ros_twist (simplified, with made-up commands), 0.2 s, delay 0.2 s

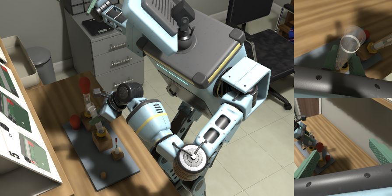R 335 -385 481, 81 41 -42, 57 -70 42, 110. L 482 -97 177, 44 -53 -73, -77 -64 0, 24. Base. Camera 936 715 1111, -49 -55 -67, -75 66 0

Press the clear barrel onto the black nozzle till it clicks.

right_twist: {linear: {x: 0.000, y: 0.000, z: 0.000}, angular: {x: 0.00, y: 0.00, z: 0.00}}
right_gripper: {position: 0.110}
left_twist: {linear: {x: -0.005, y: -0.006, z: -0.023}, angular: {x: 0.02, y: 0.01, z: -0.03}}
left_gripper: {position: 0.000}
cmd_vel: {linear: {x: 0.000, y: 0.000}, angular: {z: 0.00}}
